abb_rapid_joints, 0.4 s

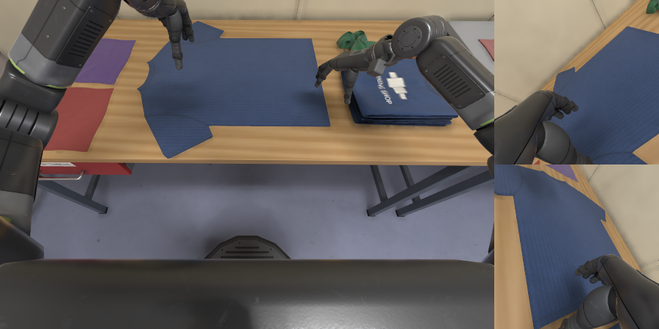R joints 62 50 -54 87 81 -64 -18, 554 -253 931, 0 0 -100, 71 71 0, 88, tips 15 -3 125, 21 99 126, 4 102 125, -12 100 122, -28 100 104. L joints 73 32 -48 102 48 -98 44, 541 148 1068, 0 0 -100, -100 9 0, 88, tips 15 3 126, 21 -98 126, 4 -102 126, -12 -100 122, -28 -100 105. Torso joints 304. Base. Head 0 60. Camera 75 -1 1375, 47 0 -88, 0 -100 0
T_ROB_R: MoveAbsJ [61.8,50.2,-54.4,86.5,81.2,-64.3,-17.9], vmax, fine, tool0;
T_ROB_R: g_MoveTo 88.1;
T_ROB_R: Set_thumb [15.0,-2.7,125.5];
T_ROB_R: Set_index [21.0,98.7,126.3];
T_ROB_R: Set_middle [4.0,102.1,125.2];
T_ROB_R: Set_ring [-12.4,99.8,121.6];
T_ROB_R: Set_little [-28.1,99.9,104.5];
T_ROB_L: MoveAbsJ [72.8,32.3,-48.4,102.0,48.5,-98.5,43.9], vmax, fine, tool0;
T_ROB_L: g_MoveTo 88.4;
T_ROB_L: Set_thumb [15.2,3.1,125.6];
T_ROB_L: Set_index [21.0,-98.2,126.5];
T_ROB_L: Set_middle [4.0,-102.5,125.7];
T_ROB_L: Set_ring [-12.4,-99.6,121.6];
T_ROB_L: Set_little [-28.2,-100.1,104.6];
Set_torso [303.6];
Set_base [0.0,0.0,0.0];
Set_head [0.1,60.2];

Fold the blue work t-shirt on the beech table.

T_ROB_R: MoveAbsJ [60.4,49.9,-54.6,85.9,80.7,-62.9,-18.6], vmax, fine, tool0;
T_ROB_R: g_MoveTo 79.3;
T_ROB_R: Set_thumb [15.1,1.3,124.7];
T_ROB_R: Set_index [21.0,92.9,125.7];
T_ROB_R: Set_middle [4.0,94.0,125.2];
T_ROB_R: Set_ring [-12.4,92.9,121.7];
T_ROB_R: Set_little [-28.2,95.1,106.4];
T_ROB_L: MoveAbsJ [63.0,43.5,-44.4,113.6,53.8,-91.9,38.2], vmax, fine, tool0;
T_ROB_L: g_MoveTo 78.2;
T_ROB_L: Set_thumb [15.2,-2.1,124.5];
T_ROB_L: Set_index [21.0,-91.3,125.5];
T_ROB_L: Set_middle [4.1,-93.5,125.0];
T_ROB_L: Set_ring [-12.4,-92.2,121.6];
T_ROB_L: Set_little [-28.1,-93.2,107.6];
Set_base [0.0,-0.1,0.0];
